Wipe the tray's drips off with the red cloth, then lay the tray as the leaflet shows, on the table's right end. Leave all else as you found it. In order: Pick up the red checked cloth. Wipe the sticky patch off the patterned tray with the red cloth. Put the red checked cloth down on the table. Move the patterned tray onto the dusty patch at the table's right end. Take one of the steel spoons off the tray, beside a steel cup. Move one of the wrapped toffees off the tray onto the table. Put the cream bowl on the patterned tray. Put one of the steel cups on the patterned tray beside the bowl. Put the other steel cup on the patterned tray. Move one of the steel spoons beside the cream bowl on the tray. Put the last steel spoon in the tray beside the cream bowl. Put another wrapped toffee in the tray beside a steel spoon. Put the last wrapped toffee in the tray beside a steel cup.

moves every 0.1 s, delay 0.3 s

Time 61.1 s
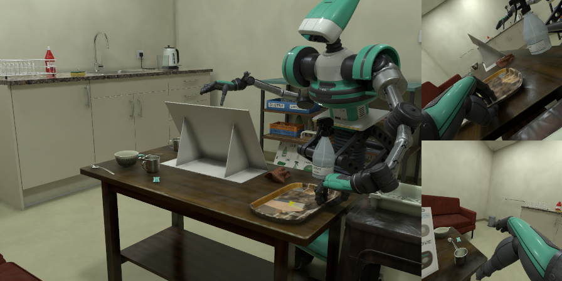C513 R500558752446569453416449521096t515488623i521606624m504606625r488607622l472604602e626564781 L589615542479589540564543436008t517465621i521441625m504442624r487443623l472443609e655557569

Lt499516503i500495500m500494500r500495500l500494500
L502498498t498520503i501493500m500493501r501492499l500489500
L502495497t498522503m500493501r501492499
L503491495t497521502r500494499l501493500
L504489494t497517501r500497500
L503488495
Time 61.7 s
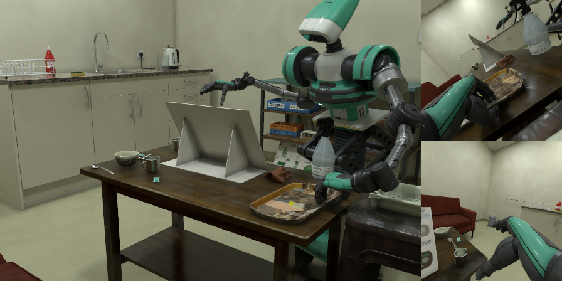C513 R500558752446569453416449521096t515488623i521606624m504606625r488607622l472604602e626564781 L589614542479589540564543436017t517470623i520437625m504437624r487439622l472438609e656557569

L502489496t500496500
L501493498t501486500
Lt501484499
Lt501488499
hold
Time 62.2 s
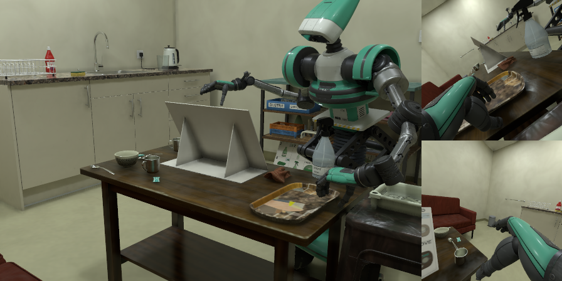C513 R500558752446569453416449521096t515488623i521606624m504606625r488607622l472604602e626564781 L590609540479589540564543436041t514490625i521434625m504434625r488433622l473431609e657555568

L500499500t500497500
R500503500e499507496 L500498500
R500509500e498516492 Le510507497
R499515500500500499500e497522491 Le515512495
R499517500e497525491 Le516515494
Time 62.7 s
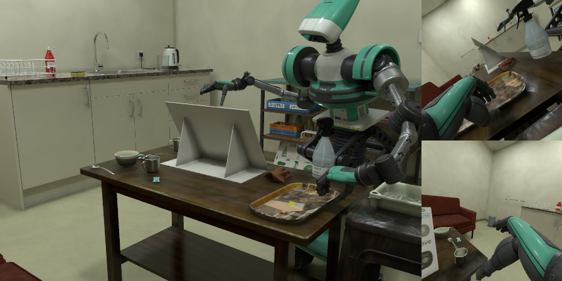C513 R500558752446569453416449521096t515488623i521606624m504606625r488607622l472604602e626564781 L590609539479589540564543436024t515473624i521434625m504434625r488433622l473431609e657555568

R499517500e497525491 Le515516494
R500516500e498525491 Le513515494
R501513500e498522491 L501499500e511513495
R501508500e498519492 L500500500e507510496
R501503501500500501500e498513493 L500500500
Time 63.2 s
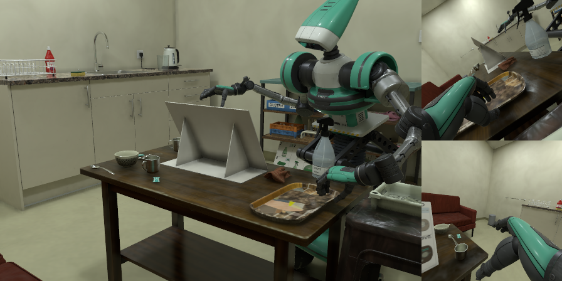C513 R500566752447570453416450521096t515488623i521606624m504606625r488607622l472604602e624574776 L590609539479589540564543436024t515473624i521434625m504434625r488433622l473431609e663560565

Re499507495
hold
hold
hold
hold
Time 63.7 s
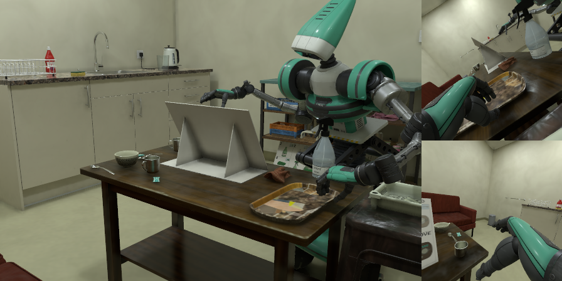C513 R500569752446569453417449521096t515488623i521606624m504606625r488607622l472604602e623582773 L590608539479589540564543436024t515473624i521434625m504434625r488433622l473431609e667564564

R500500500 L498499496500499500500
L495498491500498500500
L492496487500498500500
L489496484500497500500
L488495482500497500500
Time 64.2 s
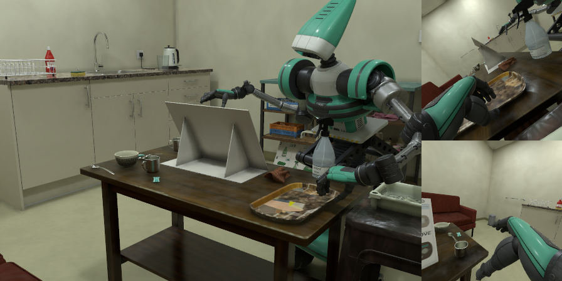C513 R500570752446569453416449521096t515488623i521606624m504606625r488607622l472604602e623582773 L590608539479589540564543437024t515473624i521434625m504434625r488433622l473431609e666564564

L488495482500497500500
L489496485500497500500
L491497490
L495498495500499500500
hold
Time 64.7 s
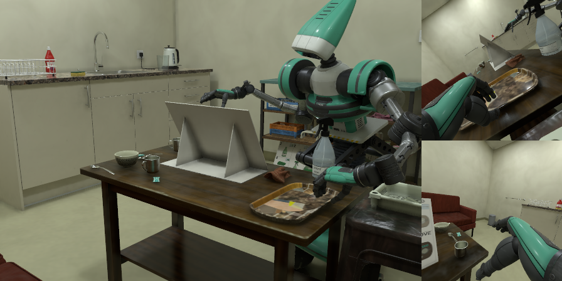C513 R500570752446569453416449521096t515488623i521606624m504606625r488607622l472604602e623582773 L585606531477589539567544440024t515473624i521434625m504434625r488433622l473431609e655563562

hold
hold
L500502501t500498500r500501500l500501500
L499505502t500494499i500502500m500502500
L497510504t500499500i500499500m500501500
L497514505t500494499i500503500m500502500r500506500l500506500
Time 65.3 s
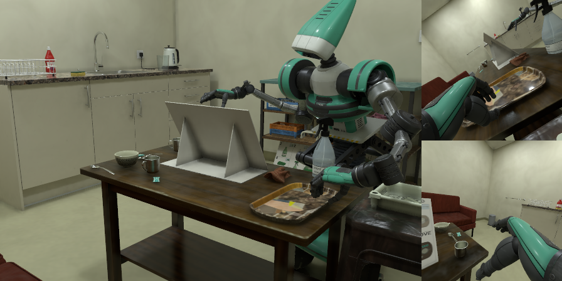C513 R500570752446569453416449521096t515488623i521606624m504606625r488607622l472604602e623582773 L582605528476589539568544442024t515473624i521434625m504434625r488433622l473431609e649562562

L497516506t500498500i500503500m500504500l500505500
L496516506500501500500t500497500m500505500r500506500l500505500
L497513505t500498501i500504500m500505500r500506500l500505500
L498510504i500504500m500505500r500506500l500505500
L499506503t500497500m500505500r500506500l500505500
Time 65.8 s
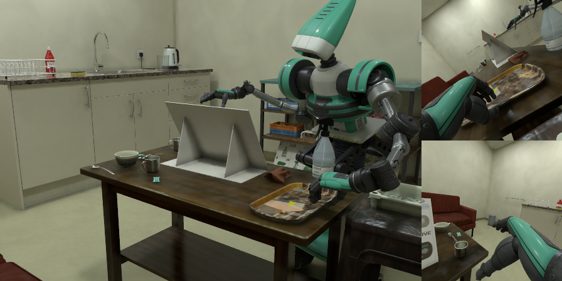C513 R500570752446569453416449521096t515488623i521606624m504606625r488607622l472604602e623582773 L581611530476589539568544442016t515467624i521437625m504436625r488438622l473436609e649564563

L499505502t499497500i500504500m500505500r500506500l500505500
Lt499502500i500504500m500505500r500501499l500505500
Lm500501500r500500499l500504500
Li500504500
L500504501t499502500i500502500m500502499r500501500l500502500
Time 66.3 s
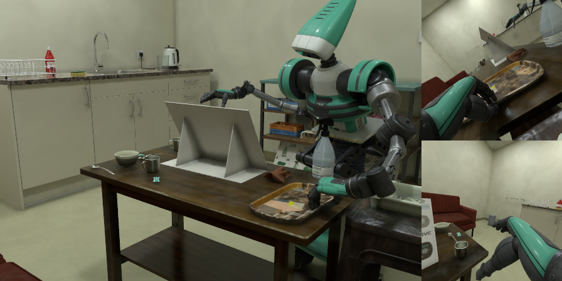C513 R500570752446569453416449521096t515488623i521606624m504606625r488607622l472604602e623582773 L580615532476589539567544441005t516463624i521442625m504444625r487445623l473443609e647566564

Lt500488496i499506497m501506497r501502499
Lt502476490i499513494m501509496r501504498
Lt504468484i499517492m501511495r501505498l501503499
hold
Lr500503499
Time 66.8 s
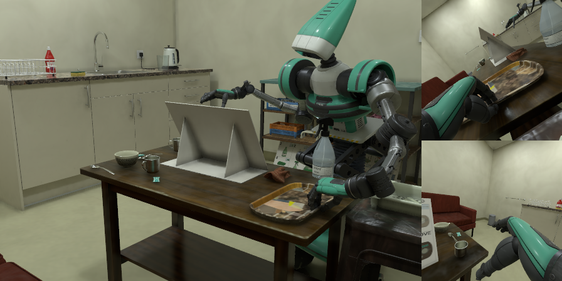C513 R500570752446569453416449521096t515488623i521606624m504606625r488607622l472604602e623582773 L580615532476589539567544441001t516462623i521446625m504446625r488445622l472447610e647566564

L501500500501499500500r500503499
L501497500502499501500
L502491500503499502500m500508496
L502484499505499505500
L502476499508499508500
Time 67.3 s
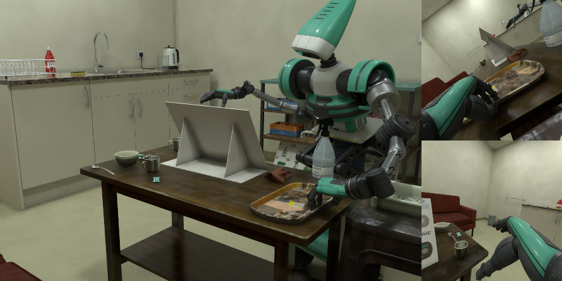C513 R500570752446569453416449521096t515488623i521606624m504606625r488607622l472604602e623582773 L580615532475588540567546441000t517461623i527448624m504448625r488447621l474448609e647566564

L501470498511498510500
L500465496511496510500i493516491
L500462494510493510500i492518490r500503499l500502499
L499460490508489509500e524500498
L498460487506486507500t502475487m502509495
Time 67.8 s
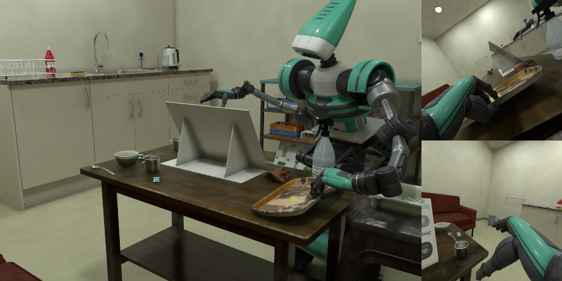C513 R500570752446569453416449521096t515488623i521606624m504606625r488607622l472604602e623582773 L580604531463579550562560450000t518460622i527446625m503448625r488448621l473448609e648566564

L497460485504483505500t501475487i497523489
L497459485502480503500
L498458487501478502500
L499457491500478501500e544495507
L500456495500478501500t501476488i500522490m500508496r501502499l499499500e540498511
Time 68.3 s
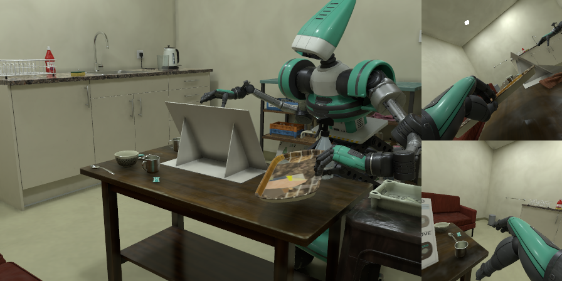C513 R500570752446569453416449521096t515488623i521606624m504606625r488607622l472604602e623583773 L578584525443568546563572471000t518457622i521443625m504448625r487449621l474450608e660565563

L501455498500477501500e538497512
L502455500500477501500
L502456502500477501500
L504459502499478501500t500475488i497522489
L508464501499480501500
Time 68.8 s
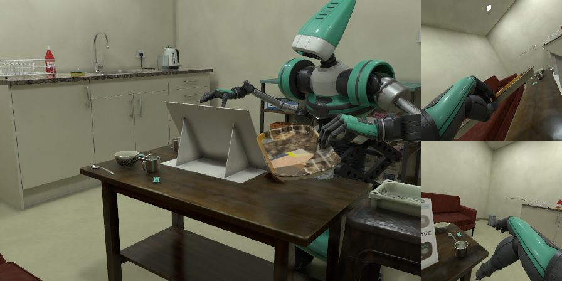C513 R500570752446569453416449521096t515488623i521606624m504606625r488607622l472604602e623582773 L577562521430568521569572498000t518458622i522444625m503448625r488450620l473449608e680563567

L510471500500483501500
L510478499500485501500
L509486499500489501500
L509492499500493501500t499476487
hold
